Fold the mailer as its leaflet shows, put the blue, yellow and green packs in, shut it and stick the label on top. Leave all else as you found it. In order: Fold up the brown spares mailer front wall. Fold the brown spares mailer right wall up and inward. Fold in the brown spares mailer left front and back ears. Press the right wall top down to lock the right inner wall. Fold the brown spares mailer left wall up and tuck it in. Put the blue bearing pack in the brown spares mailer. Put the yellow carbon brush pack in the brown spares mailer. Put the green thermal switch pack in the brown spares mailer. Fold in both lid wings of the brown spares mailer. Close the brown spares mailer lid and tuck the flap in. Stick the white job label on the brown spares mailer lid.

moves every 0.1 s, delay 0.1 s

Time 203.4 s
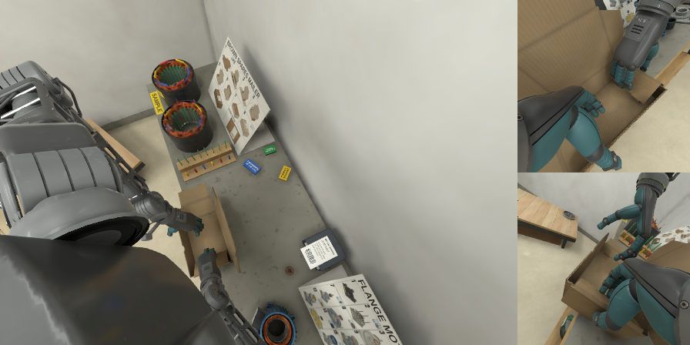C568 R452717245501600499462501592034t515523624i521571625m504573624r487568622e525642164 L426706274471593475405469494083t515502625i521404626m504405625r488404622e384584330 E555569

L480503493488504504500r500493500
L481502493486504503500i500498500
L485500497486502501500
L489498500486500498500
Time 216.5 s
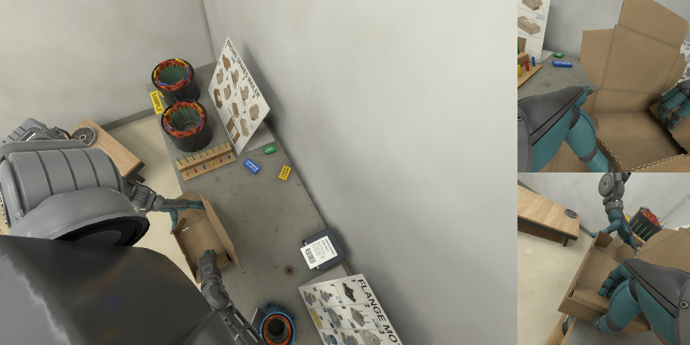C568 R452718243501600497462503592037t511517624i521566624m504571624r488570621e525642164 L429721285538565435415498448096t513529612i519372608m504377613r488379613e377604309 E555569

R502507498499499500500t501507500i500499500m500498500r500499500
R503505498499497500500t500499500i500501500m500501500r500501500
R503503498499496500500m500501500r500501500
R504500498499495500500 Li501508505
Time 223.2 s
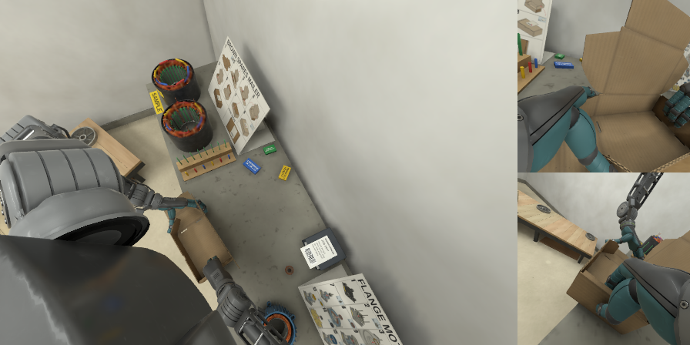C568 R456720240493599507436490576003t515537623i521555625m505555623r488555620e539638166 L427719287538566435415498448096t515533609i521375611m504377614r488381614e377603310 E555569

Rt501523490m500492495r500499500 L479479521507502502500i500496496m500494494r500492494
L475475519511504503500t500501499m500496496r500491492
L473470508514507502500e501461525
L473467494515508500500e508464528
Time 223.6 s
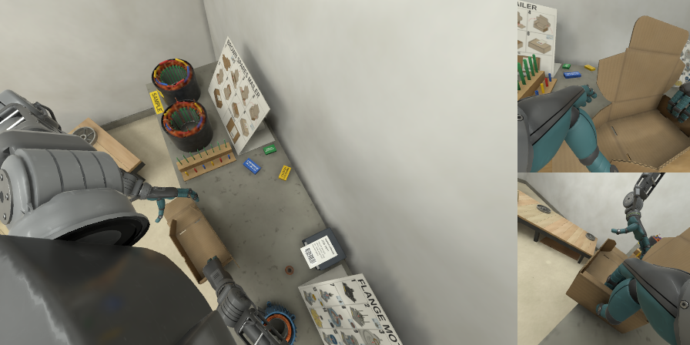C568 R456720240493599507436490576003t515537623i521555625m505555623r487555620e539638166 L418710295533574442412501452096t515537606i521370607m504370608r488371606e375591316 E555569

R500500501500502499500r501498499 L476470487513508499500e512472526
R499500502499505499500 L481477486511506499500e511482519
R498500502499506499500 L489487491506504499500e507493510
R499500502499506499500
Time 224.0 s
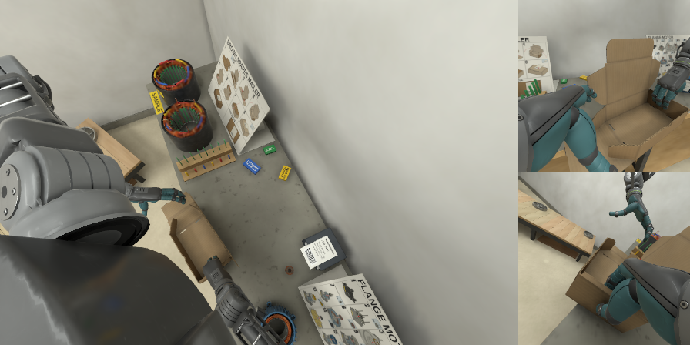C568 R456720240494600507439491579003t514537623i521555625m505555623r488556620e538638165 L409699291529583453408510462096t515537606i521370607m504370608r488369604e379579326 E555569

R499500501499506500500t501523491m500491495
R499500502499507500500 L500500500500500500500
R499500502499506499500
R499500502499506499500
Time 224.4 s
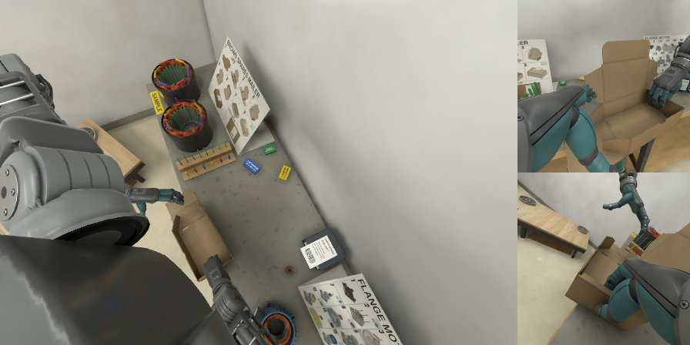C568 R456720241495600506446493584003t514536623i521554625m504555623r488556620e533640161 L408699291529583453408511463096t515537606i521370607m504370608r488369604e379579327 E555569

hold
hold
hold
Rt502524490i499481491m501490494
Lt500498503i500503504m500501502r500501500
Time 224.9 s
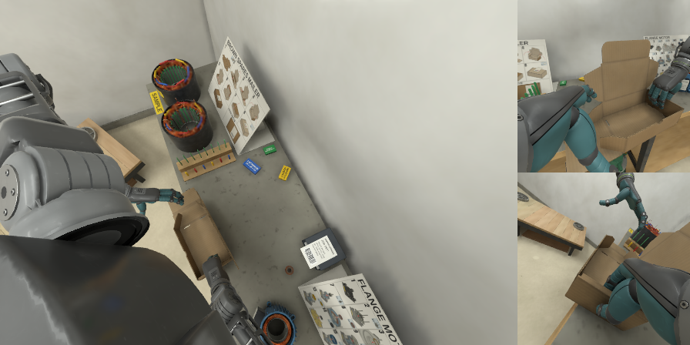C568 R456720241496600505450494586003t514536623i521554625m504555623r488556620e531641160 L408699291529583453408511463096t515537606i521370607m504370608r488369604e379579327 E555569

Lt501492508i500511510m500506506r500504504
Lt502484513i500515513m500513511r500511510
Lt499480513i500519512m500515512r499515512
Lt502484509i500511507m500516511r499516511
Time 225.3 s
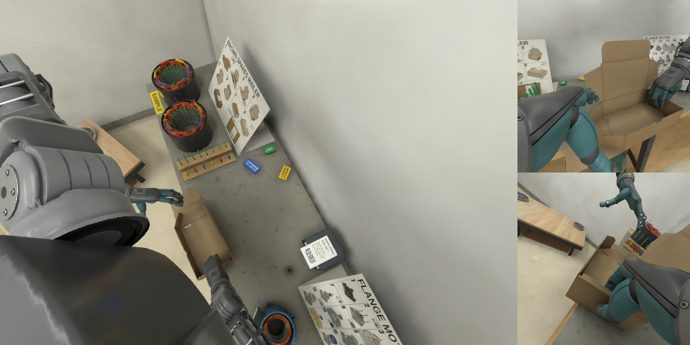C568 R456720241496600505450494586003t513536623i519554625m506555623r488556620e531641160 L408699291529583453408511463096t516529614i521379616m504376614r488373609e379579327 E555569

Li500510505m500512507
Lt500496502i500505502m500508503r500509505
hold
Rt503522492 L501500498t498489501i500505501m500507500r501511502
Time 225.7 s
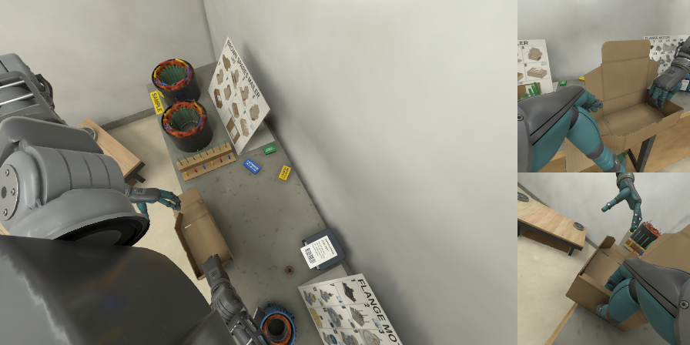C568 R456720241496600505450494586003t513536623i519554625m506555623r488556620e531641160 L408699291529583453408511463096t517513623i521394624m504393625r487390620e379579327 E555569

R499502501498501498500t503519493i501482492m499491494r500499500 L505499486504500498500t499484501i500510500m500513500r500513501e499504498
R499504501495501497500t502517494i501483493 L510497472508500497500t500485501m500513500r500512500e497507495
R499506500494501496500i502485493m500492495 L515495460511499496500t500488500i500507499m500512500r500511500e495509492
R500508500493500496500t503517494i501486493m501493496 L517494455512499495500t500488500i500508499m500512500r500511500e493515487
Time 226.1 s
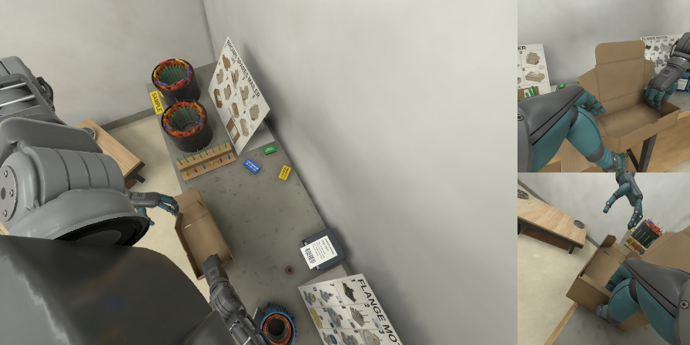C568 R455720242498600502450497587003t513535623i519553625m504554622r488555620e530641161 L410698285531585458408515463077t515498624i521407626m504405625r487404622e379580326 E555569

R499510498492500496500i497490495m500494497e497502516 L518494451513499495500i500511500m500512500r500512500e493520484
R499511498492500496500i497492496m500495497 L518495451513499495500t500497500i500510500m500505500r500505500e491522479
R500513497492500495500m500496498 L520499452512498496500t500498500i500505500m500504500r500505500
R501514497492500495500t504522492i500492497m500502503 L522503453511497496500i500501500m500501500
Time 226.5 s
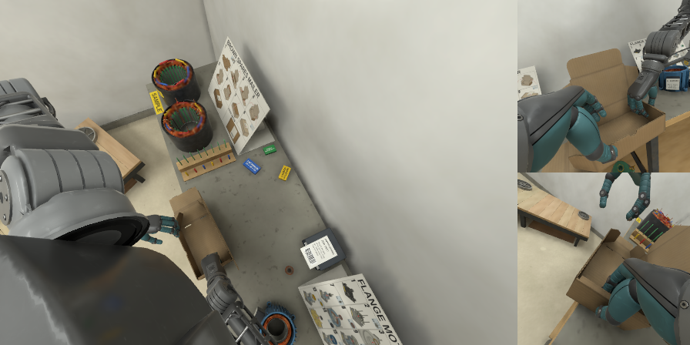C568 R455721242503600493451508587004t513533624i520551623m504552620r488555620e529642167 L418696267538589474410528465054t515487624i521418625m504418625r487417622e376587320 E555569

R501514497493501496500 L524506455510495497500t500491499i500504499m500504499
R501512497494501496500t504521492m500501502 L526508456509494497500t500497500i500503500m500501500
R501510497495500497500t504520493i499490496m500498499 L526509456509494498500t501491499i500507500m500504500
Rt504521493i499491496m500499500 L526510458509494498500t500504501i500499501m500500501
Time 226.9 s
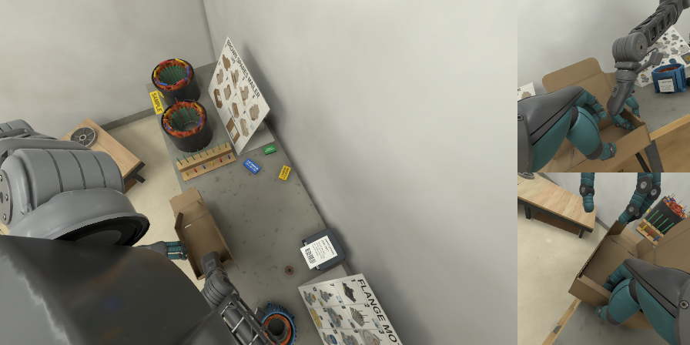C568 R455724242509598484453518586004t514534623i522552624m504554623r488555620e526642171 L427699249543590490414537464045t515482624i521422625m504421625r487420622e370598302 E555569

L525512460509494498500i500497500
L522514465507495498500
L515516479504497499500t500502500
L508517493e510516487
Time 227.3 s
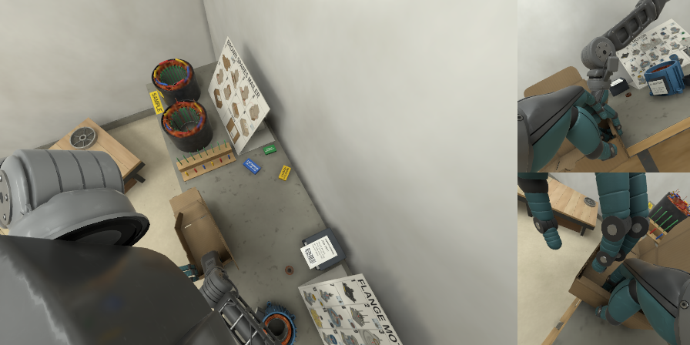C568 R455724242510598482453521586004t514534624i522552624m504554623r488555620e526642172 L437704233547588505419545462049t515485625i521421625m504421626r487420622e370609280 E555569

L502512500501500500500
hold
hold
hold
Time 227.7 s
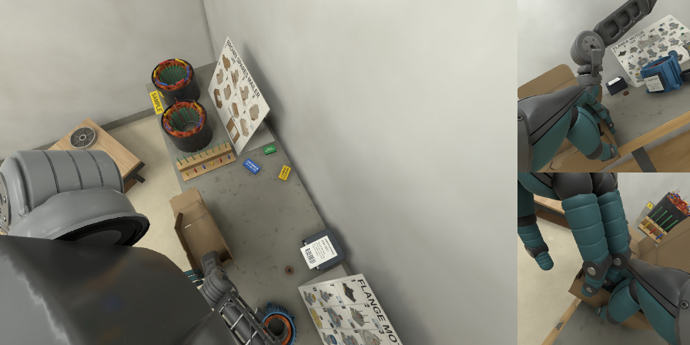C568 R455724242510598482453521586005t514534624i522552624m504554623r488555620e526642172 L439709231547588507420546462050t515485625i521421625m504421626r487420622e373614276 E555569

L502505502
L504509503
L504512502
L501511500
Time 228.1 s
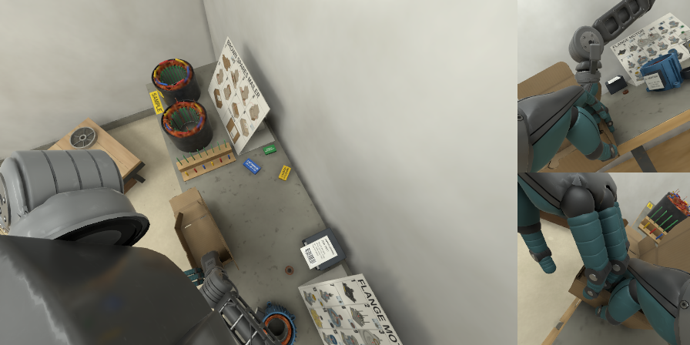C568 R455724242510598482453521586005t514534624i522552624m504554623r488555620e526642172 L441711232547588507420546462050t515485625i521421625m504421626r487420622e373614276 E555569

L499511500
L500513500
L501512500
Lm500505502
